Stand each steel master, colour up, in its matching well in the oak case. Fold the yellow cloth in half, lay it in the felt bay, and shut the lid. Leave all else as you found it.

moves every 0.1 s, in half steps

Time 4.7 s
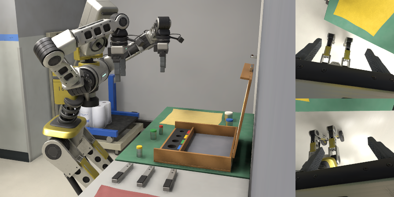C514 R478562579500600500491500400110e419532546 L523566653500600500491500400110e505537718

hold
R500494500 L500494500
R500480500e500482500 L500480500e500482500
R500464500e500464500 L500464500e500464500
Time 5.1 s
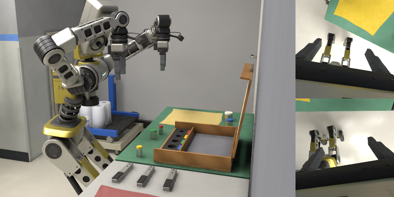C514 R478559579500600500491500400110e419531547 L523563653500600500491500400110e505535718

R500456500e500456500 L500456500e500456500
R500456500e499456502 L500456500e498456499
R500462500e500460500 L500460500e500460500
R500474500e501472496 L500476500e503470502
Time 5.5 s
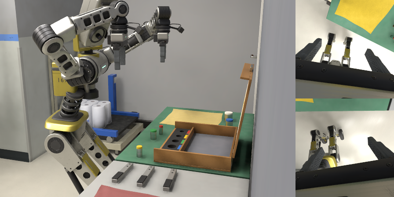C514 R478550579500600500491500400110e419521547 L523554653500600500491500400110e504526718

Re501488496
R500500500
hold
hold
hold
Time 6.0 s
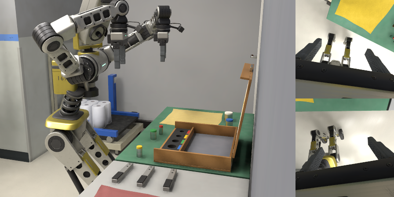C514 R478550579500600500491500400110e419520546 L523554653500600500491500400110e505524718

L500498500
R500502497500502500500
R501504491503504500500
R502506484505506496500e490516493
R502508480508510496500e487520491
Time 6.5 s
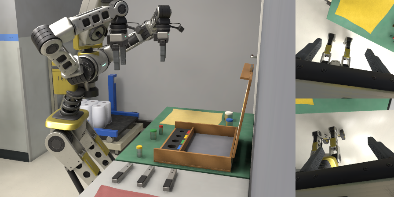C514 R478551577502600503487503401110e418522545 L523554653500600500491500400110e505524718

R503510475508512496500e488526486
R505516469510512497500e487534484
R506522467512514496500e487542481
R509526467513516495500e489546480
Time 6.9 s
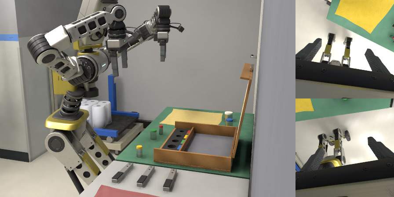C514 R479555571505599511477512403110e415529542 L523554653500600500491500400110e505524718

R511530466515516496500e493552478
R515538469517514497500e501558478
R518544474516512499500
R524546480514510500500
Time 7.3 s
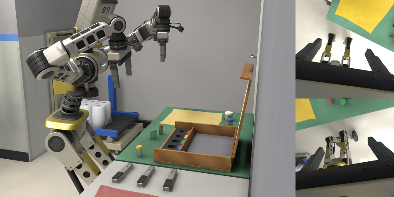C514 R482563564509597522468524408110e415541537 L523554653500600500491500400110e505524718

R528550488514508500500e524560483
R532552496513504502500e534566483
R538552505510502503500e545558485
R544552514508500503500e549548490
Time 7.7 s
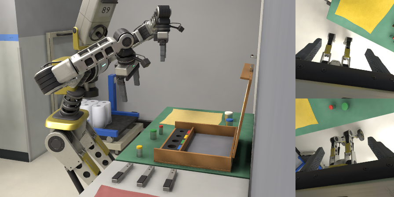C514 R490574564508595531465532412110e422554534 L523554653500600500491500400110e505524718

R547548523505496503500e555542495
R548544529501494506500e563534498 Le500500500
R549540532497492505500e566526500
R551534539493490503500e570516505
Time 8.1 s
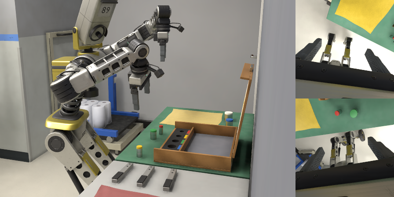C514 R500584570503595531468531410110e434562533 L523554653500600500491500400110e505524718

R548530539490490503500e567504508 Le500496500
R542524534486490502500e562496509
R539518532484490501500e558490512
R537514531483490500500e553484515 Le498498499
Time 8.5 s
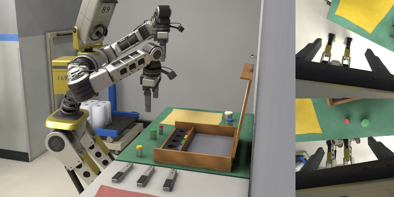C514 R510588578499598522475521405110e449562535 L523554653500600500491500400110e505524719

R533510526481492499500e549480517
R528506520481494499500e543478516 Le498500499
R523504516484494498500e536478515
R521502512485494497500e527476514
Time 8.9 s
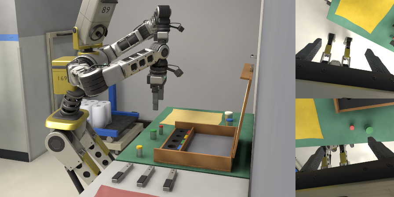C514 R516590582499600508480508402110e458557539 L523554653500600500491500400110e504523718

R517502510487496498500e524480512
R514498505488498499500e517482510
R509498504491498499500
hold
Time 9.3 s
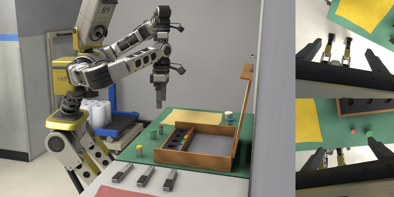C514 R518590583500600500482500402110e462553541 L523554653500600500491500400110e504524718

R502500501
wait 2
B500500499
B500500493
B500500483
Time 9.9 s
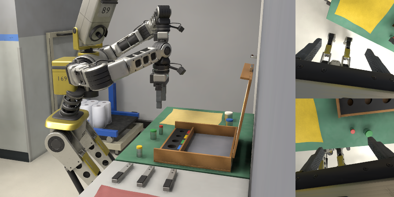C514 R518590583500600500481500402110e462553541 L523554652500600500490500401110e505524718

B500500473
R500500497 L500500497 B500500463
B500500454
R498500499 B500500446
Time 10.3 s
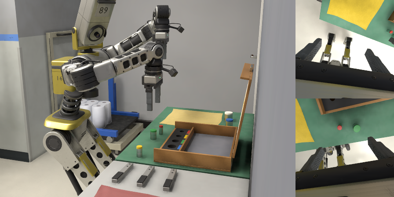C514 R509590573500600500471500404110e448553537 L521554642500600500479500402110e510524709

R498500499 B500500440
R498500499 B500500433
B500500428
L498500499 B500500424
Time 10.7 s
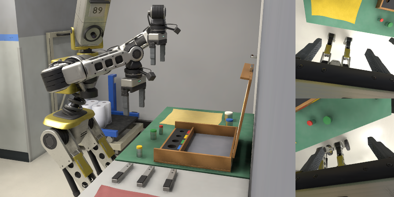C514 R489590557500600500453500412110e423553535 L514554623500600500460500408110e517524690

B500500421
B500500419
B500500419
B500500420
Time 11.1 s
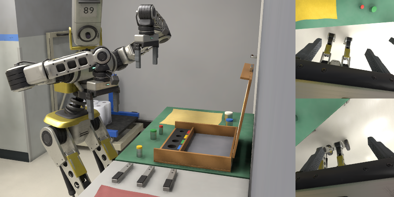C514 R461590544500600500433501426110e391553538 L502554602500600500440500420110e521524667

B500500423
B500500426
B500500431
B500500436
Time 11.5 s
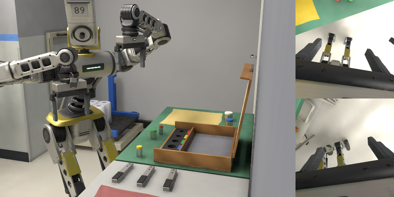C514 R433590539500600500418501443110e364553548 L486554585500600500423500436110e519524645

B500500443
B500500451
L502500501 B500500460
B500500469
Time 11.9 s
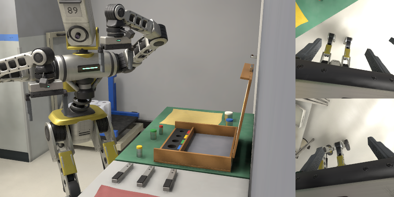C514 R414590539501600500410501456110e347553559 L473554577500600500414500448110e515524630

R502500501 B500500479
R503500500 B500500489
L503500500 B502500501
B507500515
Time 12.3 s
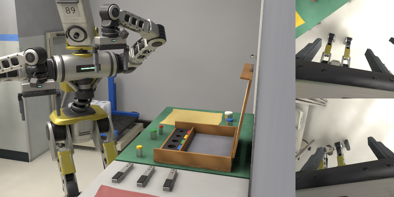C514 R410590539501600500409501459110e344553561 L470554575500600500412500452110e514524627

B515500530
R504502498 L503502500 B524501544
B530502556
B534502565
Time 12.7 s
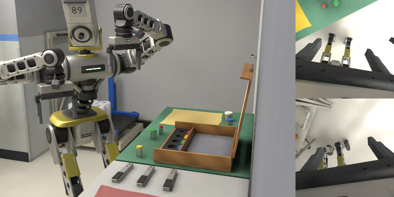C514 R431590530500600500414501448110e362553544 L486554574500600500419500441110e523524631

R502500501 L502500501 B537502570
R502500501 B538502571
B536502569
B533502563
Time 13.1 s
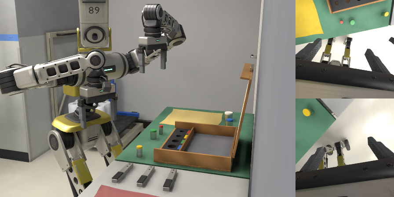C514 R468590522500600501427500432110e398553521 L513554576500600500433500425110e537524639

B528502554
B521501542
R497498500 B514501528
B506500512
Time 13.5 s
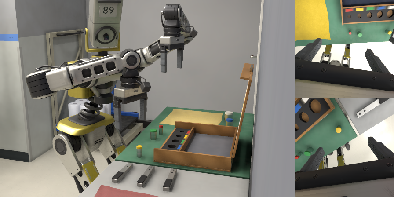C514 R492590521500600500437500423110e423553511 L529554580500600500444500417110e544524647

R496498499 L497498498
hold
R498500499
hold
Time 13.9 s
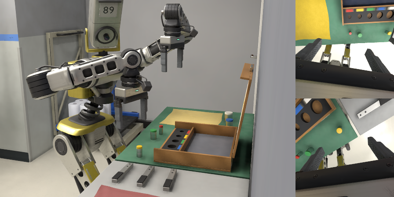C514 R491589521500600500437500422110e422553511 L529554580500600500444500417110e544524646

hold
hold
R506522502500500500460 L519514511498502496460e509494526
R512544501500498500460 L540530526495504494460e521498549
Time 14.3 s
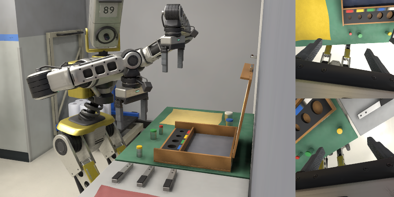C514 R492591521500600500437501422092e423554511 L530555581501600499444500417092e545523648

R518560503500498500460 L558544539491506491460e534514566
R519566504500498500466 L571552545489508488500
R518566503 L577556547489508488500
R514560500 L577556547489508488500
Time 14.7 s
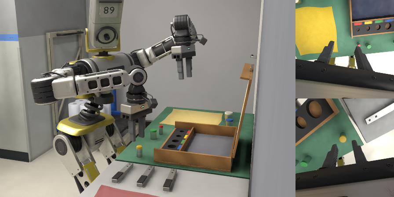C514 R496605521500600501438500421036e425558510 L545565590509599491439499421052e553528663

R508550499 L576556549489508488500
R504538498 L576556549489508488500
R503520500 L576556549489506488500
R503506500498500499464 L576554549490506486500
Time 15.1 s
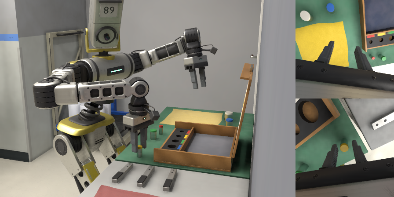C514 R497613521500600501438500422036e426561510 L561578600517597482435498424052e558538681

R500500500 L576554549490508486500
R500496500 L576554549488508486500
R500476500 L576556549488508486500
R503454507 L576556549489508488500
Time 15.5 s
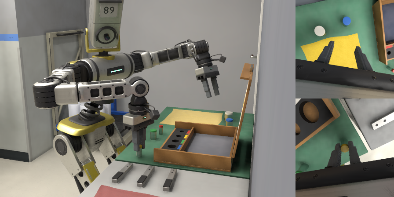C514 R497611521500600500438500422019e426561510 L578590610526593473430498429052e558548697

R517454534 L576554549489508488500
R532466562 L573550546489506488500
R542480579e567484508 L560542540491506489500
R545492586e572488512 L544532528494504491500
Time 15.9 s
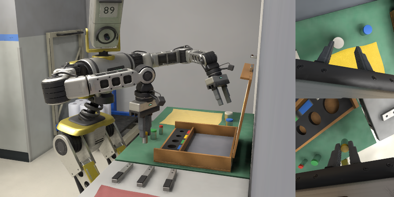C514 R503604533500600500438500421019e435557511 L593600620532588464426499433052e555556709

R547500587e574492516 L523516516
R549500586e580494522 L507504505
R557500579e581492528 L500500500
R568500567
